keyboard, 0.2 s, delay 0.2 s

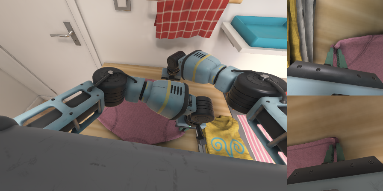R 164 520 464, 1 99 15, 99 2 -14, 10. L 197 520 162, 1 100 0, -99 1 13, 12. Base. Head 8 55. Camera 535, 0 82 57, 100 0 0

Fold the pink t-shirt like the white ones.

R> a1 x6 L> a1 x5
